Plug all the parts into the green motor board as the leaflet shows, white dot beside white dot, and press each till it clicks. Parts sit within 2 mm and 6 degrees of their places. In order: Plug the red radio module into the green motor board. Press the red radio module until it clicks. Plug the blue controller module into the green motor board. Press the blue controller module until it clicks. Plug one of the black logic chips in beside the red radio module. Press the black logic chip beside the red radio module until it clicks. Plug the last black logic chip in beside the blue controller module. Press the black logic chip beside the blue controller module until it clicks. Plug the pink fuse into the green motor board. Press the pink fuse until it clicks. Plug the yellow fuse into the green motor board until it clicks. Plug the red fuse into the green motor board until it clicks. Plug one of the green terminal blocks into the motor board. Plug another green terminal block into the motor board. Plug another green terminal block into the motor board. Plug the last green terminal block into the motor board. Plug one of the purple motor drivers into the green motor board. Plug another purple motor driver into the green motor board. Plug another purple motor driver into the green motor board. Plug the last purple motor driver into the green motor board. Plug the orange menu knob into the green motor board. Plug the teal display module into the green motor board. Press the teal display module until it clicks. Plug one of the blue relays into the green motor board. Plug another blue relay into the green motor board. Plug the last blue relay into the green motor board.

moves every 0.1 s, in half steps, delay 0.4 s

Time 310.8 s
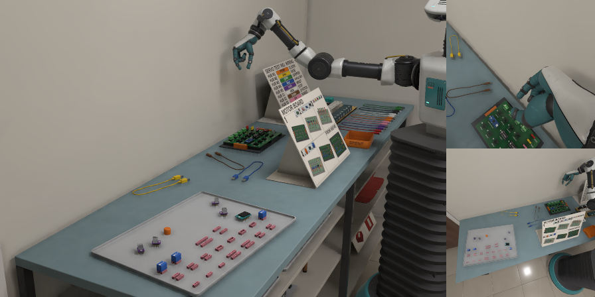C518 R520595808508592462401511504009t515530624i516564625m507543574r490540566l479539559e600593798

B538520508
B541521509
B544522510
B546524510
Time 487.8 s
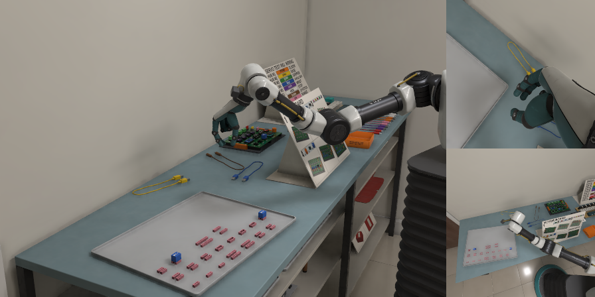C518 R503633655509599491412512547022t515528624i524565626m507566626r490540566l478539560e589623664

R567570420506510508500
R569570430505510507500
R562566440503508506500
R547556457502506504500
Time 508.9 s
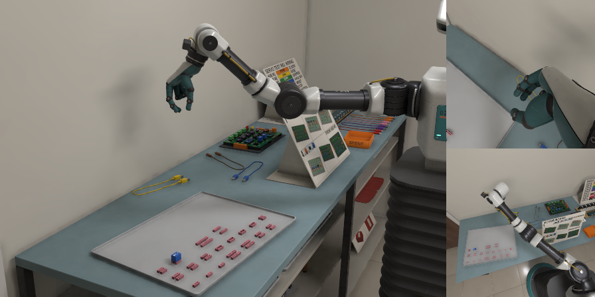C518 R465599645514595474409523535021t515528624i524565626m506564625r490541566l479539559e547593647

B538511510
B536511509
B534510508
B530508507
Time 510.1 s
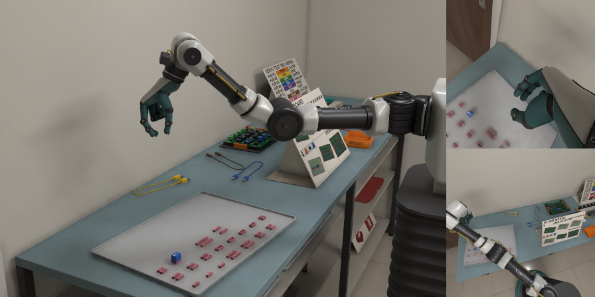C518 R455599587516596475407523529021t515528624i524565626m506564625r490541566l479539559e537593596

hold
hold
R506522484506504500500i500501500m500501500
R505550464511510499500
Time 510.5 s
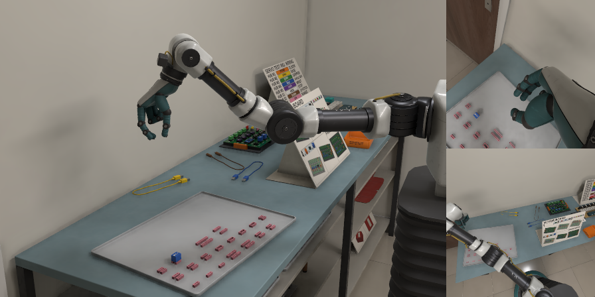C518 R455599583516596475407523528021t515528624i524565626m506564625r490541566l479539559e536593592

R507582444518514501500
R509596443520516502500
R514608443520518505500
R519612450517518505500
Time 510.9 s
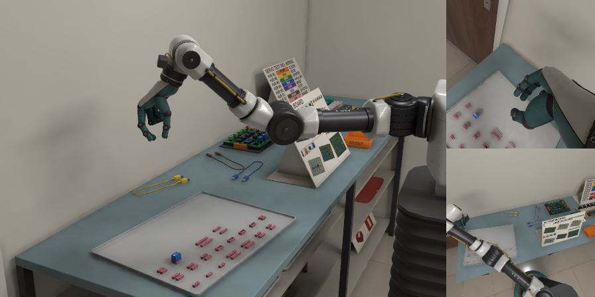C518 R455605579515597479408522533022t515528624i524566626m506565625r490541566l479539559e536597590

R525616455516516506500
R528616460515514508500
R532618464513514509500
R535616470510514509500
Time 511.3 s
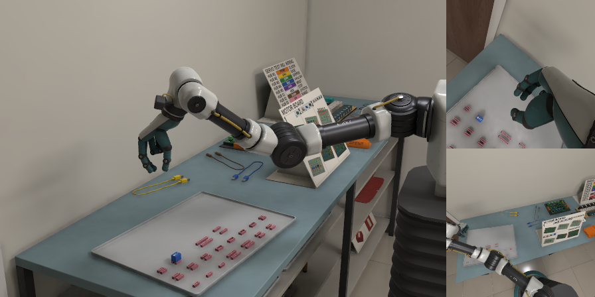C518 R456623570511599489412515544022t515528624i524566626m506565625r490541566l479539559e539612588

R537612477508512510500
R535604483508510510500
R526582492505508507500
R519560493502504504500
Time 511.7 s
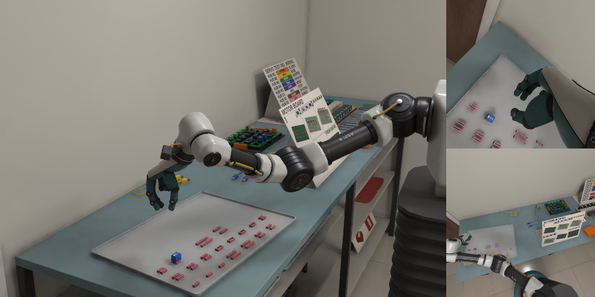C518 R461646563505600497416506553022t515528624i524566626m506565625r490541566l479539559e545629588

R510530498
hold
hold
R504496501
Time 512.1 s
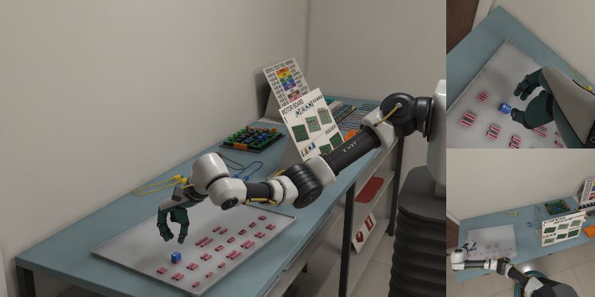C518 R466663561500600500419500558022t515528624i524566626m506565625r490541566l479539559e551639591

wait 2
R503510500500502500500
R501524499
R501532499
R501526501
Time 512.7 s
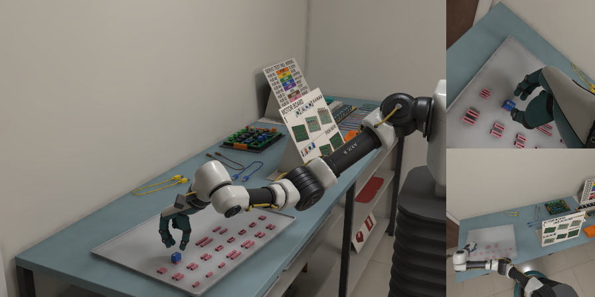C518 R466665561500600500418500558022t515528624i524566626m506565625r490541566l479539559e551640591

R504516501
R504510501
hold
hold
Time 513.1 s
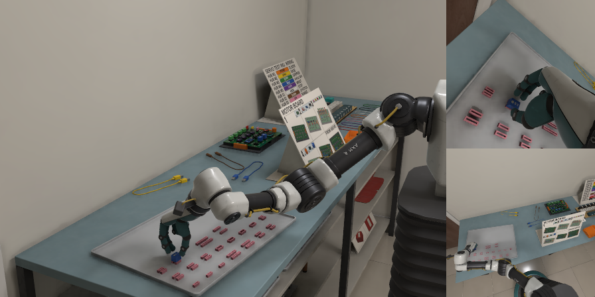C518 R466671560500600500419500559022t515528624i524566626m506565625r490541566l479539559e552642590

R501496501
hold
hold
Rt500504500i500494500m500495500
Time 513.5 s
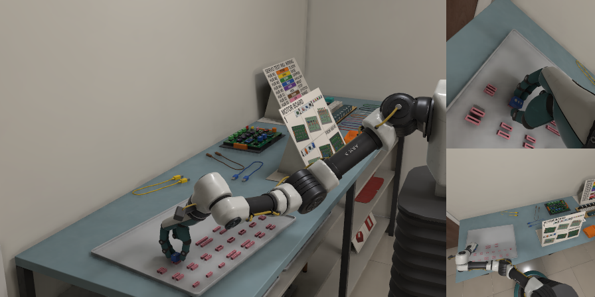C518 R466673560500600500419500559022t515528624i524566626m506565625r490541566l479539559e553642590

R501494501
Rt500504500i500494500m500495500
Rt500504501i500495500m500495500
R503492500t501501499i500498499m500499499
R503488500t501506498i499497498m500498498r500500498l500500499
R503480500t501510496i499496498m500497498r500500497l500500497
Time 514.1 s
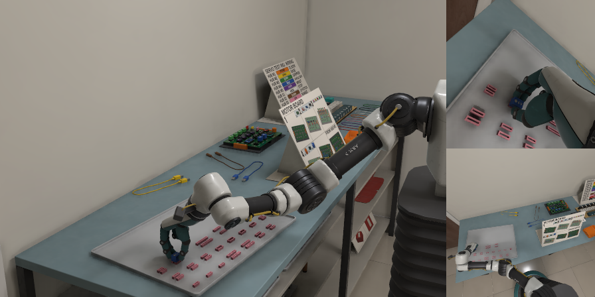C518 R466673560500600500419500559014t515531624i524561626m506561625r490541566l479539559e553642590

R501472501
R500456503t501509498i499495499m500496499r500500497l501500497
R499442507499500499500t501508498r500500497l501501498
R492420515496496496500l501501498
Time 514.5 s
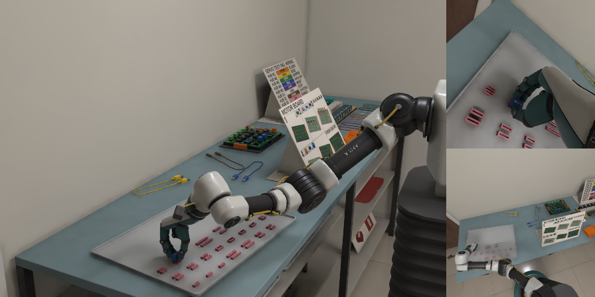C518 R466671560500600500419500559012t515532624i524559625m506560625r490541564l479539558e552642590

R484404523491492495500r500500497l500500498
R476394532488488492500
R471390538487486491500r500501497l500500498
R472390542485484492500
